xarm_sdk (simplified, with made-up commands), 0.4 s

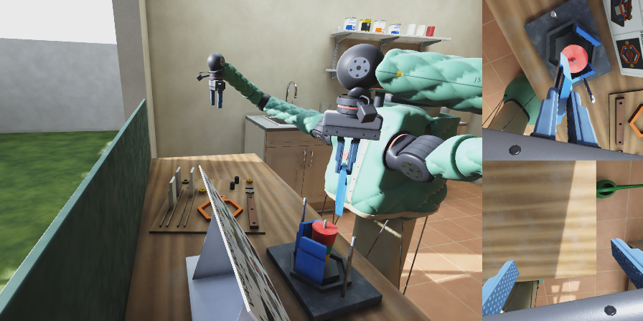R 568 -558 1175, 0 0 -100, 0 -100 0, 110. L 566 370 1148, 0 0 -100, 74 -68 0, 12. Camera 991 786 1344, -37 -87 -32, -92 38 3
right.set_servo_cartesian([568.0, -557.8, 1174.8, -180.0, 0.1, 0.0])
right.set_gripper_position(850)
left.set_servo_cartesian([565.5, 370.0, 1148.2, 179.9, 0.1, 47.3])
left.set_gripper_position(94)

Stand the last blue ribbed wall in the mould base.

right.set_servo_cartesian([568.3, -556.9, 1174.9, -180.0, 0.1, 0.0])
left.set_servo_cartesian([549.7, 397.8, 1114.2, 179.8, 0.1, 56.4])
left.set_gripper_position(2)
